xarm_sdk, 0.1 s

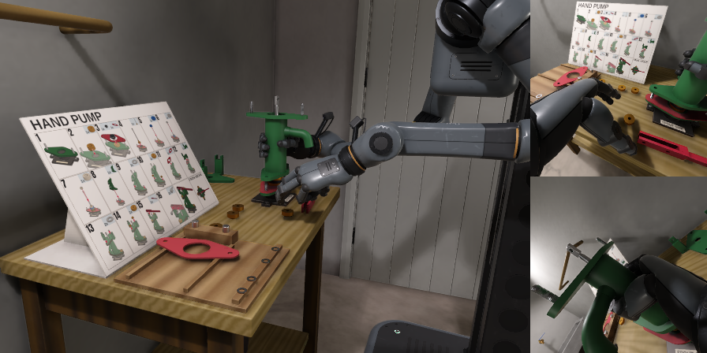R 476 178 148, -4 100 6, 100 4 2, 22, tips 18 27 121, 26 70 123, 6 62 123, -14 66 119. L 364 268 58, 43 -47 -77, -73 -68 0, 90, tips 17 6 124, 28 -100 125, 6 -100 124, -13 -40 67. Base. Camera 98 1086 326, 39 -88 -26, -91 -41 1
right.set_servo_cartesian([476.5, 177.6, 148.2, 16.5, -86.6, -104.2])
right.set_gripper_position(194)
right.move_thumb(18.4, 27.4, 121.4)
right.move_index(25.7, 69.9, 123.0)
right.move_middle(5.6, 61.7, 122.8)
right.move_ring(-14.3, 66.0, 119.3)
left.set_servo_cartesian([363.7, 268.2, 57.5, 179.7, -39.7, -47.0])
left.set_gripper_position(796)
left.move_thumb(16.6, 6.3, 123.5)
left.move_index(28.5, -100.0, 124.6)
left.move_middle(5.6, -100.1, 124.3)
left.move_ring(-13.1, -40.3, 66.9)
base.move(0.0, 0.0, 0.0)

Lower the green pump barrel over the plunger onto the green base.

right.set_servo_cartesian([477.0, 176.7, 138.5, 5.9, -87.4, -93.7])
right.set_gripper_position(61)
right.move_thumb(25.0, 61.3, 108.4)
right.move_index(23.6, 49.5, 117.7)
right.move_middle(5.6, 50.7, 117.5)
right.move_ring(-14.3, 60.5, 117.9)
left.set_servo_cartesian([363.4, 268.1, 57.5, 179.7, -39.7, -47.0])
left.set_gripper_position(798)
left.move_thumb(16.5, 6.2, 123.6)
left.move_index(28.3, -100.5, 123.8)
left.move_middle(5.6, -99.9, 124.3)
left.move_ring(-13.2, -40.2, 66.6)
